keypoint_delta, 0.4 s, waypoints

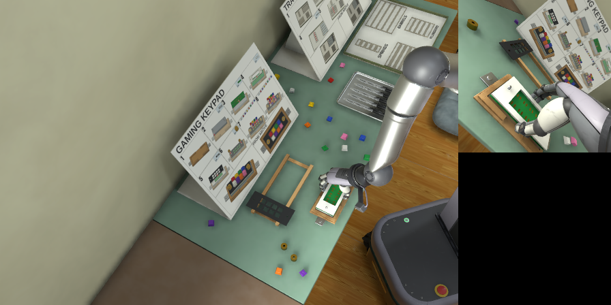R 172 1281 638, 0 100 0, -85 0 52, 51, tips 13 6 105, 20 70 106, 5 70 105, -8 35 49. Base. Camera 1312, -9 85 52, 99 10 0

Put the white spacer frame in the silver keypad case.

R500503500488501507514501491t501506500i500497500m500497499r500500500 B500500500
